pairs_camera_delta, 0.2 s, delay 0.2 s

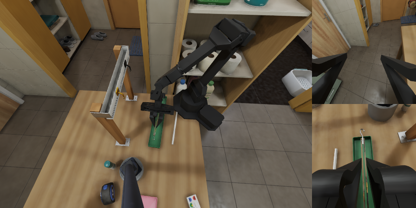R 0 101 619, -8 89 44, -99 -14 10, 7. L -671 292 295, -38 -45 81, 92 -5 40, 66. Camera 654, 0 -53 -85

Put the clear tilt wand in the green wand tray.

R: position x=+6 y=+1 z=+14 rotation rx=+3.3 ry=+0.0 rz=-1.3 grip=-7 | L: position x=+0 y=+0 z=+0 rotation rx=+0.1 ry=+0.0 rz=+0.0
